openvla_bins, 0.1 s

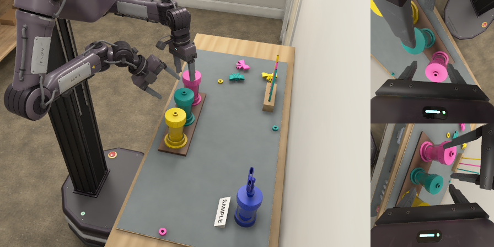R -62 -131 1320, 67 43 60, 68 -68 -26, 85. L 1 -184 1381, 12 80 58, -56 -43 71, 78. Base. Camera 1823, 1 -71 -71

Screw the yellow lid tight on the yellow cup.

132 133 120 111 106 121 198 122 132 121 113 112 108 179 128 128 128
